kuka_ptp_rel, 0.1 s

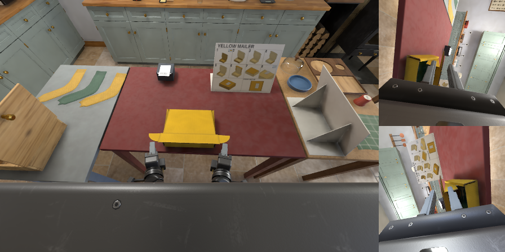R joints -28 0 -52 128 67 -8 -122, 332 -151 177, 91 -25 -34, -35 1 -94, 30. L joints -22 6 -59 129 76 -12 -122, 340 159 176, 91 22 -34, 35 -1 94, 29. Torso joints 876. Base. Head 0 60. Camera 116 0 755, 50 0 -87, 0 -100 0

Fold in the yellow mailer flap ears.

R: PTP_REL {A1 0.76, A2 -0.39, A3 0.55, A4 0.11, A5 0.19, A6 -1.10, A7 -0.72}
R: GRIP(26.7)
L: PTP_REL {A1 -0.20, A2 -0.81, A3 2.07, A4 0.24, A5 -1.83, A6 -1.47, A7 -0.69}
